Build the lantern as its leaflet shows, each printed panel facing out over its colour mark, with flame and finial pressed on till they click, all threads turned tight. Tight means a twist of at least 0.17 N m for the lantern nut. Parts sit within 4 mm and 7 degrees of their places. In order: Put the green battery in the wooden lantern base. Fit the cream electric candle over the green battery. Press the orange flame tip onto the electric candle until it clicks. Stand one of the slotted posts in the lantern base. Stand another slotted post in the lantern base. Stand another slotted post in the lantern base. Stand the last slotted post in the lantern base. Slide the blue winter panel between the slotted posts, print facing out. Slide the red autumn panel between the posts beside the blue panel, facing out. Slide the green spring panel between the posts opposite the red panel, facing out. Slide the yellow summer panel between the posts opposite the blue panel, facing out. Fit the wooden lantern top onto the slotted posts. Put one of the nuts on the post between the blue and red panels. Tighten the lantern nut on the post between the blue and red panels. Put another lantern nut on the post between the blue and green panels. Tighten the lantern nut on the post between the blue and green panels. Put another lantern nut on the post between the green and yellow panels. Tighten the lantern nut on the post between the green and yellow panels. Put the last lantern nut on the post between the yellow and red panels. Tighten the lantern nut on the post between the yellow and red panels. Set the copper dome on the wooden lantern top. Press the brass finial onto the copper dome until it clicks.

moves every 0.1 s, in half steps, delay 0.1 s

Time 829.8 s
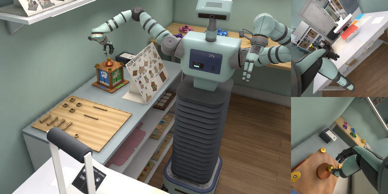C532 R435691691499600500561500579030t513518605i520561605m505561605e489623691 L601627495500600500545500589080t513510603i518411604m503410605e674619533

R523434541
R523448534
R518462526e524486507
R512478515
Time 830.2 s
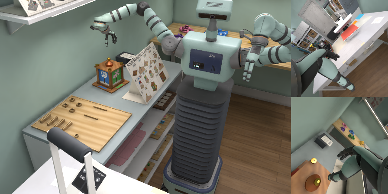C532 R440676699499600500561501579058t512504605i520575605m505575605e496616692 L601627495500600500545500589080t513510603i518411604m503410605e674619533

hold
hold
hold
hold
